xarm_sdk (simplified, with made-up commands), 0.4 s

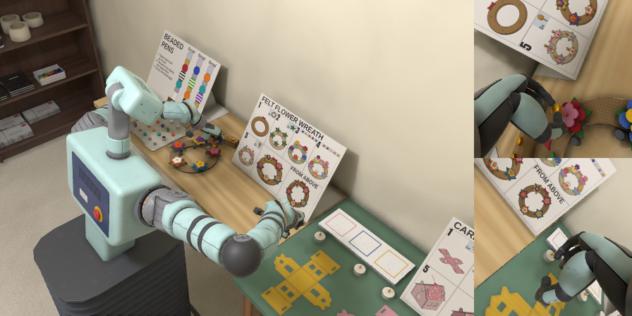R 423 -386 111, 1 0 -100, 99 10 1, 21, tips 13 16 91, 14 63 91, 5 37 62. L 533 157 52, 1 0 -100, -86 50 -1, 6, tips 15 -25 90, 15 -51 92, 5 -36 59. Base. Camera -312 -992 1253, 48 57 -66, 77 -64 0
right.set_servo_cartesian([423.3, -385.6, 111.5, 179.5, 0.0, 95.9])
right.set_gripper_position(220)
right.move_thumb(13.3, 16.1, 90.8)
right.move_index(13.5, 62.7, 91.5)
right.move_middle(5.1, 36.5, 62.3)
left.set_servo_cartesian([533.1, 157.5, 52.4, -179.2, 0.2, -120.2])
left.set_gripper_position(62)
left.move_thumb(15.0, -25.0, 90.4)
left.move_index(15.0, -50.7, 91.6)
left.move_middle(5.3, -36.4, 59.1)
base.move(0.0, 0.0, 0.0)

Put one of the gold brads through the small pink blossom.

right.set_servo_cartesian([423.1, -385.8, 111.5, 179.5, 0.1, 95.8])
right.move_thumb(13.4, 15.6, 90.6)
right.move_index(13.7, 62.7, 91.5)
right.move_middle(5.1, 36.6, 61.9)
left.set_servo_cartesian([532.0, 158.7, 37.6, -179.2, 0.3, -120.2])
left.set_gripper_position(45)
left.move_thumb(15.2, -26.0, 89.6)
left.move_index(15.1, -49.2, 91.1)
left.move_middle(5.2, -36.4, 59.0)
base.move(0.0, -0.2, 0.0)
